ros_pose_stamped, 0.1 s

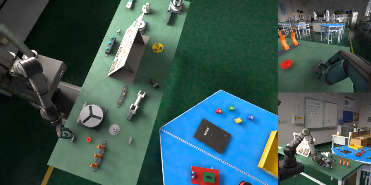R 419 -266 17, 71 0 -71, 1 -100 0, 3, tips 13 27 104, 14 48 105, 6 37 59. Base. Camera 874 -231 1212, -10 30 -95, 95 31 0
pose: {position: {x: 0.4190, y: -0.2662, z: 0.0169}, orientation: {x: -0.924, y: -0.004, z: -0.381, w: 0.001}}
gripper: {position: 0.0026}
thumb: {thumb_x: 0.0128, thumb_y: 0.0273, thumb_z: 0.1039}
index: {index_x: 0.0135, index_y: 0.0479, index_z: 0.1052}
middle: {middle_x: 0.0055, middle_y: 0.0371, middle_z: 0.0589}
base: {forward: 0.0000, left: 0.0000, turn_left: 0.000}

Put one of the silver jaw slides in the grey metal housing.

pose: {position: {x: 0.4197, y: -0.2648, z: 0.0433}, orientation: {x: -0.951, y: -0.030, z: -0.308, w: 0.007}}
gripper: {position: 0.0000}
thumb: {thumb_x: 0.0134, thumb_y: 0.0329, thumb_z: 0.1023}
index: {index_x: 0.0145, index_y: 0.0420, index_z: 0.1033}
middle: {middle_x: 0.0055, middle_y: 0.0371, middle_z: 0.0562}
base: {forward: -0.0002, left: 0.0003, turn_left: 0.000}
